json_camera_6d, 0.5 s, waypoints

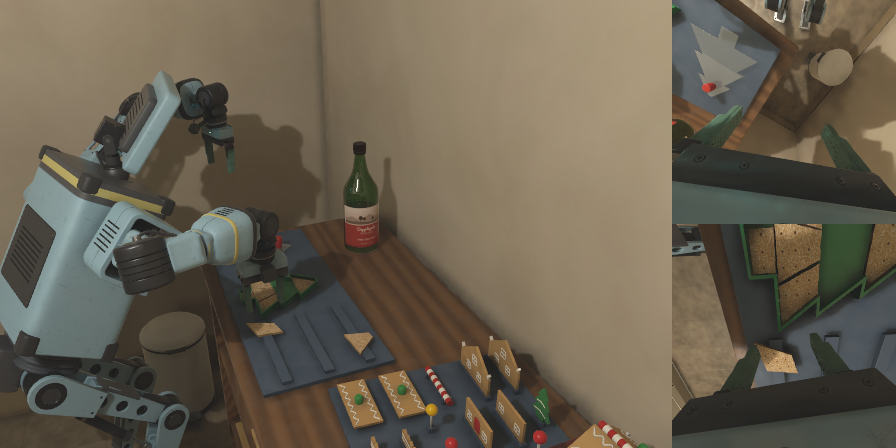R -172 188 1437, 1 90 43, 87 -22 44, 70. L -351 -183 1815, 4 90 43, -65 -31 69, 110. Base. Camera 855, -3 -90 -43
{"right": {"position": [-0.172, 0.188, 1.437], "rotation": [-0.496, -0.364, 0.788, 0.868, -0.222, 0.443], "gripper": 0.070}, "left": {"position": [-0.351, -0.183, 1.815], "rotation": [-0.759, 0.307, -0.575, -0.650, -0.308, 0.695], "gripper": 0.110}, "base": [0.000, 0.000, 0.000]}

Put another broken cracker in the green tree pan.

{"right": {"position": [-0.165, 0.226, 1.392], "rotation": [-0.563, -0.337, 0.755, 0.826, -0.271, 0.495], "gripper": 0.070}, "left": {"position": [-0.351, -0.183, 1.815], "rotation": [-0.759, 0.307, -0.575, -0.650, -0.308, 0.694], "gripper": 0.110}, "base": [0.000, 0.000, 0.000]}
